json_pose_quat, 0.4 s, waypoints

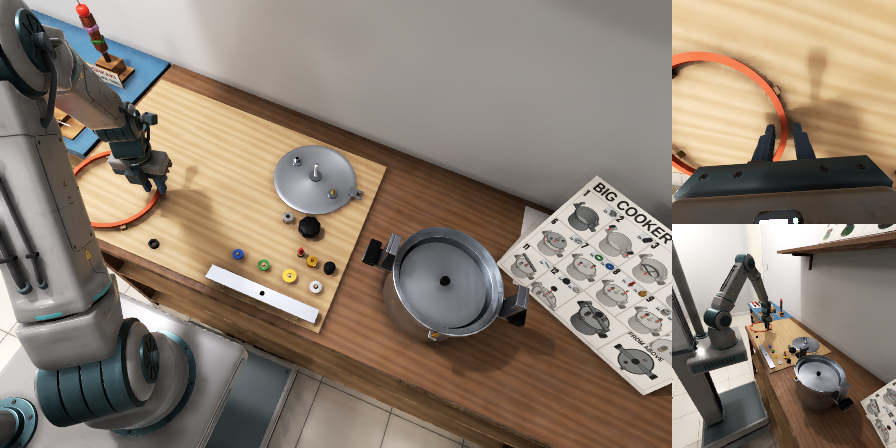R 427 254 831, -1 0 -100, 28 -96 0, 25. Base. Camera 100 -247 1626, 46 7 -88, 36 -93 11
{"arm": {"position": [0.427, 0.254, 0.831], "rotation": [0.001, 0.990, 0.141, -0.003], "gripper": 0.025}, "base": [0.000, 0.000, 0.000]}

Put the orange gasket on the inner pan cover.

{"arm": {"position": [0.427, 0.254, 0.818], "rotation": [0.001, 0.990, 0.141, -0.002]}}
